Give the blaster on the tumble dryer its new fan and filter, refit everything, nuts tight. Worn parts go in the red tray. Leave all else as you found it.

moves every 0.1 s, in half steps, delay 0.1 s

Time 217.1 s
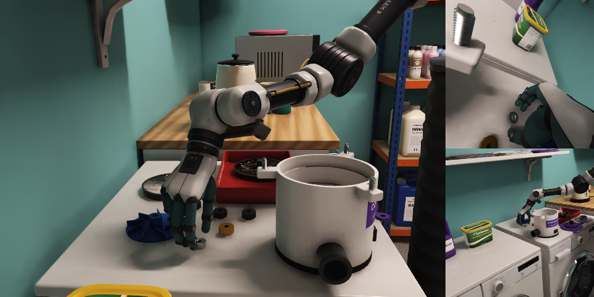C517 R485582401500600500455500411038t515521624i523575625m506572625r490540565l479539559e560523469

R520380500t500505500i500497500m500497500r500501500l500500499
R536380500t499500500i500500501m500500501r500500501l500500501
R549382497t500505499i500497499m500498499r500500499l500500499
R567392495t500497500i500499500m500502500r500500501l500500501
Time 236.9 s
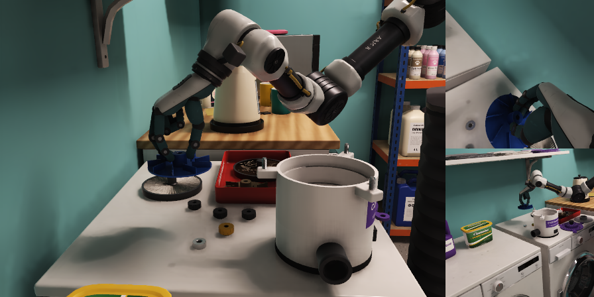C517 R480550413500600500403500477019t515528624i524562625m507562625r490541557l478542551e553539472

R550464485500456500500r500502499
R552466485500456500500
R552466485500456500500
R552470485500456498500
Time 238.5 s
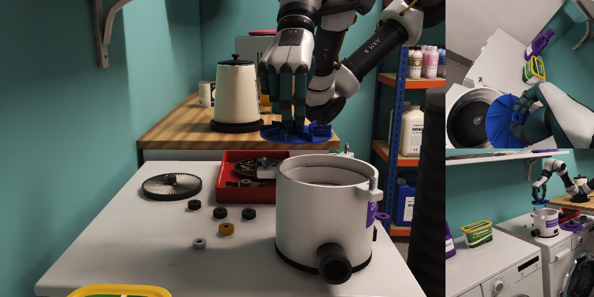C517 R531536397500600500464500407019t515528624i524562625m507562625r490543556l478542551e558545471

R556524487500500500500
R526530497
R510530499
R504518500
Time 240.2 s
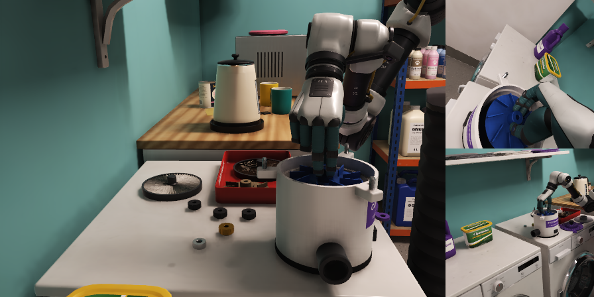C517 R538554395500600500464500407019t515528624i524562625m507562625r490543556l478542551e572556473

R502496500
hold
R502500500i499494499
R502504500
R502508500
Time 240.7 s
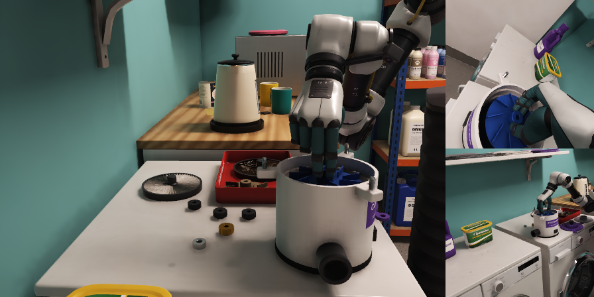C517 R537555395500600500464500407019t515528624i524562626m507562625r490543556l478542551e572557474

R504508500
R504508500
R502508500
R502510500
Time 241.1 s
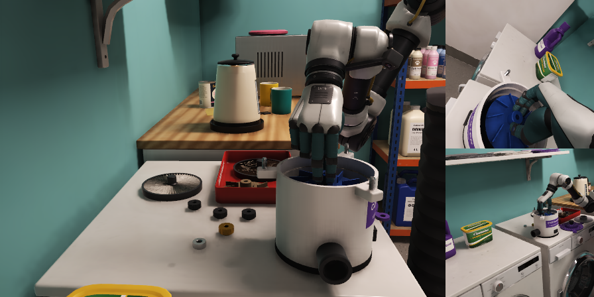C517 R537557395500600500464500407019t515528624i524562626m507562625r490543556l478542551e573557475

R502510500
R504510500
R502510500
R502510498
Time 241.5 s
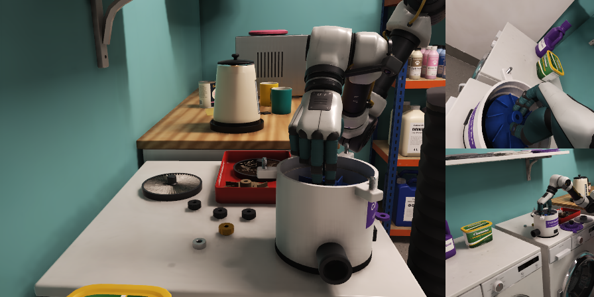C517 R537560396500600500464500407019t515528624i524562626m507562625r490543556l478542551e574558475

R502510498
R504508500
R502510500
R502510500
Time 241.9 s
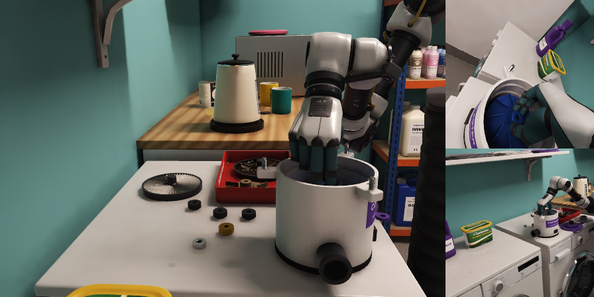C517 R537562395500600500464500407019t515528624i524562626m507562625r490543556l478542551e575559476

R502510500
R502508500
R502510500
R502510500
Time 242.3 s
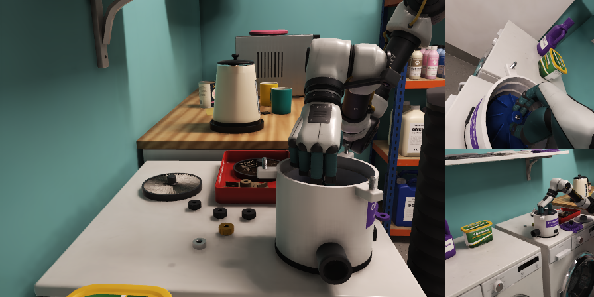C517 R537565395500600500464500407019t515528624i524562626m507562625r490543556l478542551e576559477

R502510500
R502508500
R502510500
R502510500
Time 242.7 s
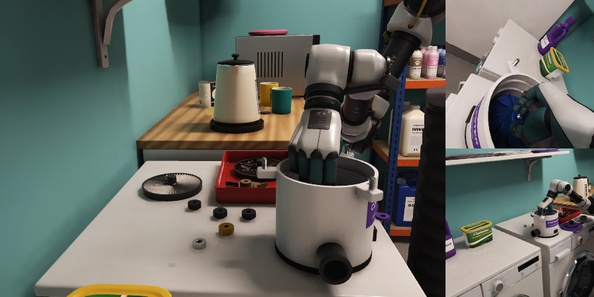C517 R537567395500600500464500407019t515528624i524562626m507562625r490543556l478542551e577560478

R502510500
R502506498
R502496500
hold
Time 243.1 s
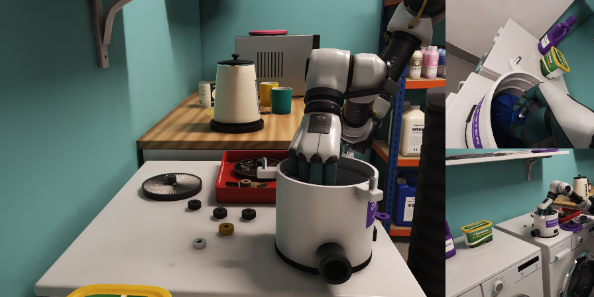C517 R537568396500600500464500407019t515528624i524562626m507562625r490543556l478542551e578560478

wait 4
Rt500510497i499496498m499495498
Rt500503500i500499500m500499500
Rt500499500i500501500m500501500
Rt500497500i500503500m500503500
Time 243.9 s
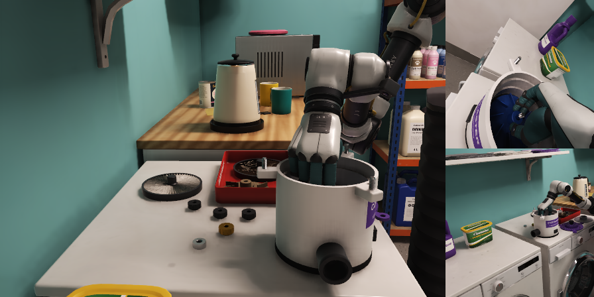C517 R537568396500600500464500407020t515527624i524563626m506562626r490543556l478542551e578560478

R502498498500498500500t500495500i500507500m500506500
Rt500493500i500509500m500509500r500500503l500500503
Rt500497500i500506500m500507500r500499504l500499504
R504496500r500498507l501497504
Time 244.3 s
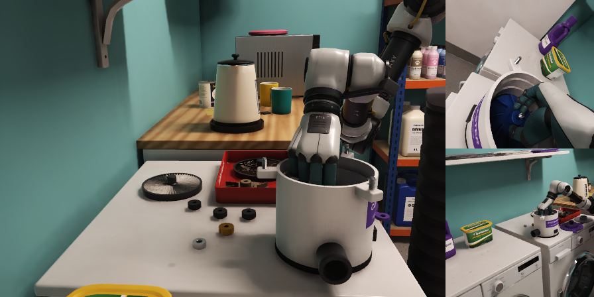C517 R537568395500600500465500406031t516523624i524569625m506569625r490543558l478542553e577560478

R504492500i500503500m500502500r500499504l501498505
R502482500t499499500i500503500r500500503l500500503
R502464500r500500502l500500503
R502446500i500499500m500499500r500500502
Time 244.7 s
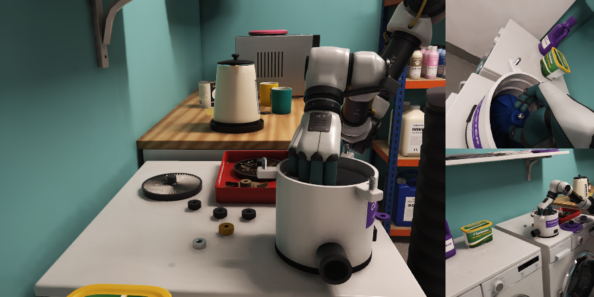C517 R537566395500600500465500406035t515522624i524572625m506572625r490541563l478540558e576559477

R504430500t500499500i500500501m500500499
R504416498i500501500m500501500r500499501
R496412500i500501500m500501500r500499501
R482416500
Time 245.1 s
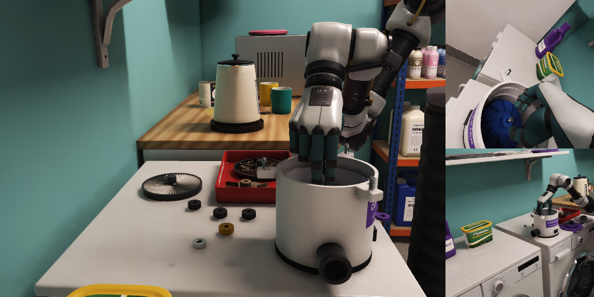C517 R538553395500600500465500406036t515521624i524573626m506572625r490541565l478539559e570555472

R458430502
R431446503
R407464505
R393482505
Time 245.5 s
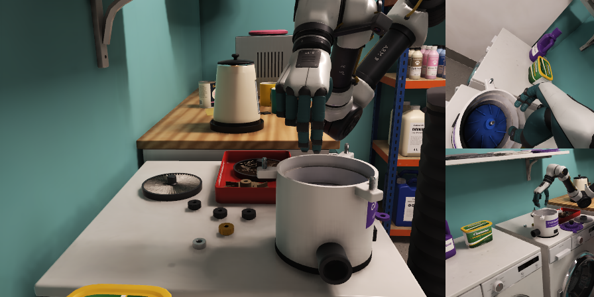C517 R528541396500600500465500406036t515521624i524573626m506573625r490540566l478539559e558544473

R389502507500494502500
R391518509500488502500
R396536512500486502500i500499500
R402550512498488502500
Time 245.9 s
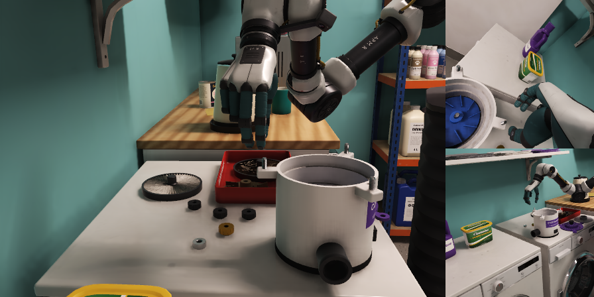C517 R506543397500600501470501405036t515521624i524573626m506573625r490540566l478539559e550536476

R414568514
R424582513
R445592509500498502500
R463594506
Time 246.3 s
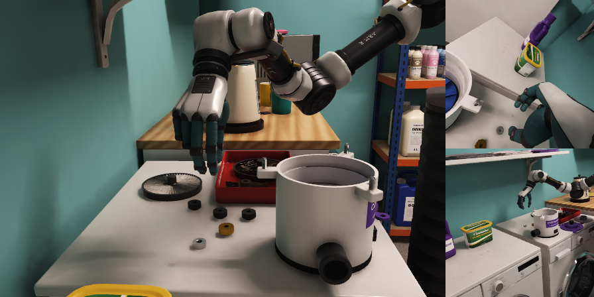C517 R489556400500600500474500403036t515521624i524572626m506573625r490540566l478539559e549534475

R481584504
R494568503
R500550502
R502536502
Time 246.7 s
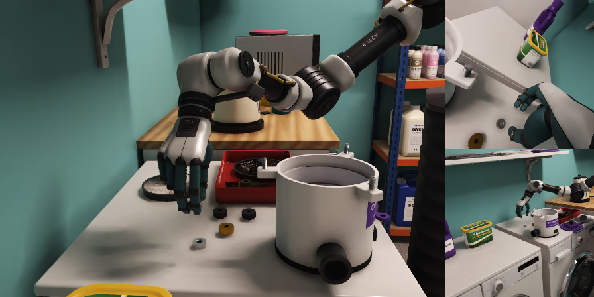C517 R485572400500600500475500403036t515521624i524572626m506573625r490540566l478539559e551537473

R504522500
R504510500
hold
hold
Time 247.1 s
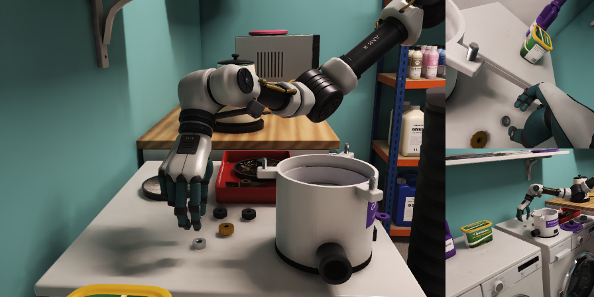C517 R485577400500600500475500403036t515521624i524572626m506573625r490540566l478539559e552538473

hold
R506512501
R506528501
R508542503
R504540502
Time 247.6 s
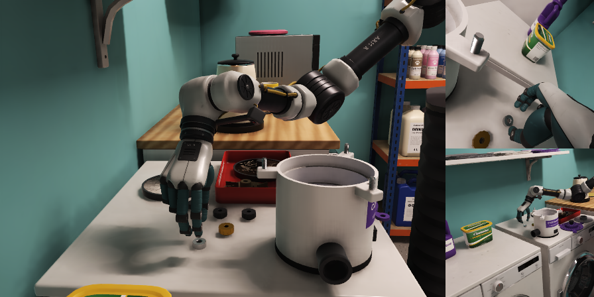C517 R486581400500600500475500403036t515521624i524572626m506573625r490540566l478539559e553539473

R504536500
R504526500t500504500i500494500m500495500
R504512500
R502502502500500500500t500504500i500494500m500495500
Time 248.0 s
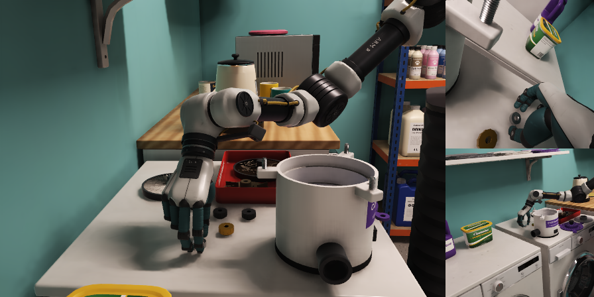C517 R486588400500600500475500403029t515524624i524567626m506569625r490540566l478539559e554541472

Rt500504500i500494500m500495500
Ri500494500m500495500
Rt500504500i500494500m500495500
Rt500504500i500493499m500495500
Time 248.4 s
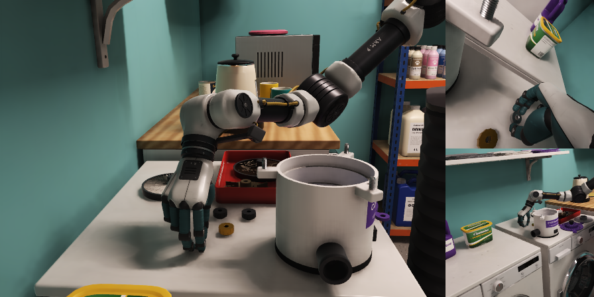C517 R486588400500600500475500403020t515527624i524562626m506563625r490540566l478539559e554540471

Rt500499500i500498499m500495500
Rt500502499i499497499m500499499
Rt501508498i499496499m500499499r500500499l501500499
Rt501513497i499495498m500498498r500500497l501500497
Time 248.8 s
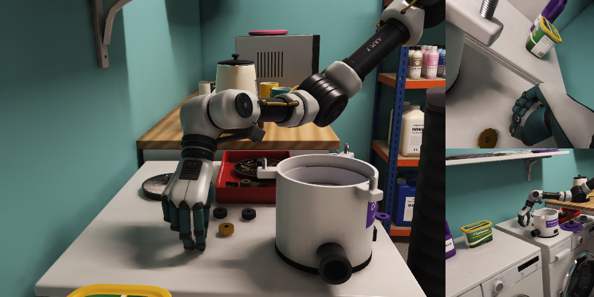C517 R486588400500600500475500403018t515527624i524560626m506561625r490540565l479539559e554540471

Rm500496498
Ri499494498r500500497l501500497
R504496500r500500497
Rl500500498
Rr500500497l500500498
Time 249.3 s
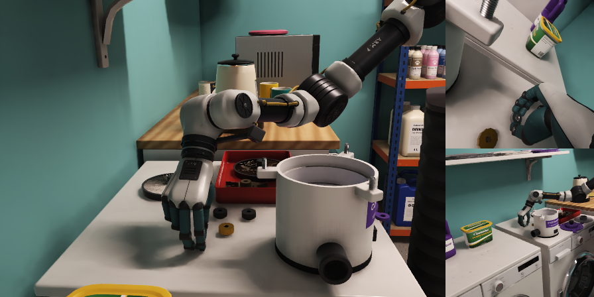C517 R486588400500600500475500403017t514529624i524560625m506561625r490540561l479539555e554541471

R504496500t502511497m500495498l500500498
Rr500501497l500501498
Rt502512497l500501498
hold
Ri498493498m499495498r499501499l500501499
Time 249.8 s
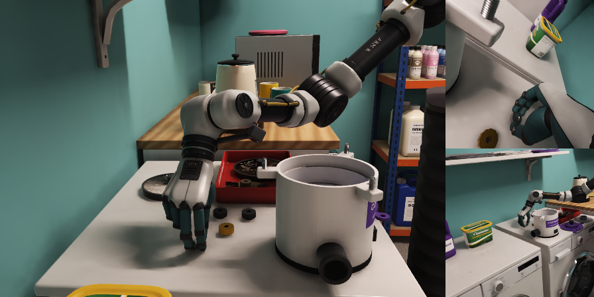C517 R486588400500600500475500403017t515529624i524560625m507561625r490541557l479540552e554541472

hold
R504488500
R504474500r500501499l500501499
R504446500
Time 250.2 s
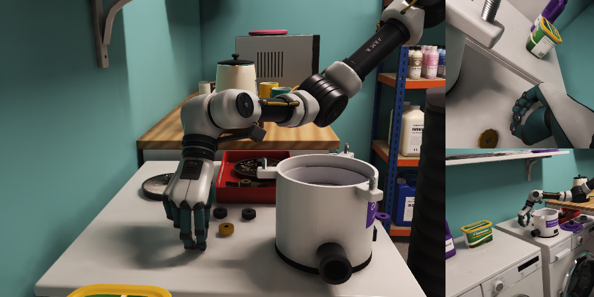C517 R486586400500600500475500403017t515529624i524560626m506561625r490542556l478541551e554540472

R506418501
R514394499
R522384498
R535380495
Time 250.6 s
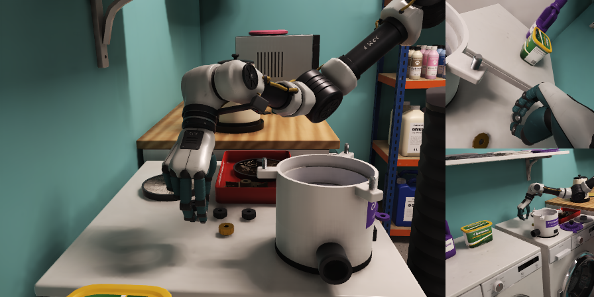C517 R488569400499600500475500403017t515529624i524560626m506561625r490542556l478542551e551537475

R547382493
R563390490
R577400490
R592414487
